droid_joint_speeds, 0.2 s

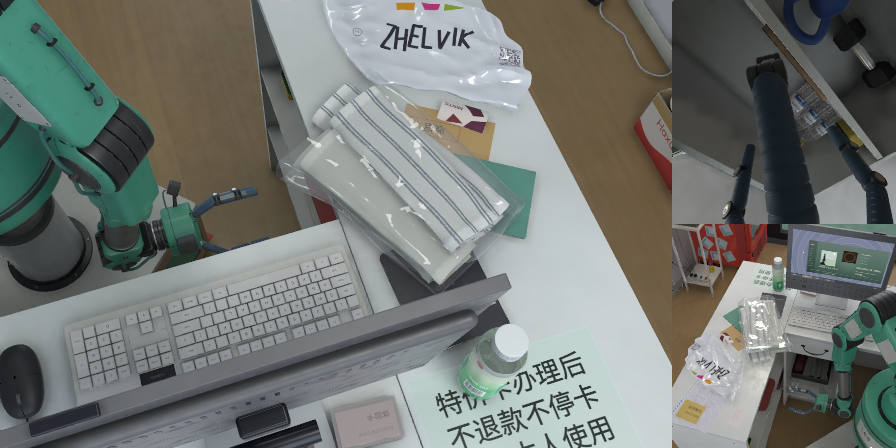R joints 91 64 83 52 -47 -103 77, 235 -457 567, 71 -71 0, 0 0 -100, 128. Torso joints 149. Camera -318 -881 1969, 38 17 -91, 45 -89 2

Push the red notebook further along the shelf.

done
